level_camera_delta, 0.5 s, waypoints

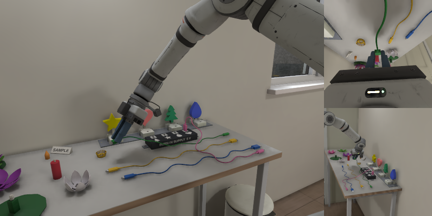R -155 255 612, -51 79 -34, 57 2 -82, 17. Camera 339, -1 25 97, 100 2 0

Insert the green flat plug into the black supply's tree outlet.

R539455546527489447483
